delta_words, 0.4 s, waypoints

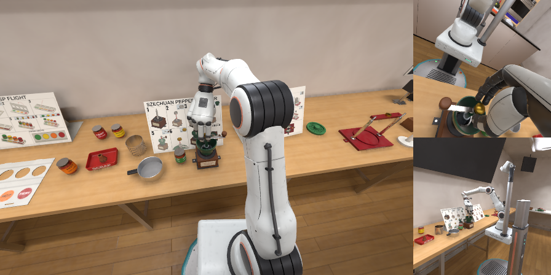R 2 535 501, 0 100 -1, -21 -1 -98, 32, tips 20 38 176, 34 92 178, 9 92 177, -14 60 82, -32 58 74. Base. Head -1 48. Camera 1550, 0 75 67, 100 0 0

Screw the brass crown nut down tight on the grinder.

R left 2 down 1 near 1 ccw 48 open 3t501500500i500503500m500503501r501498510l502497509 B500500500
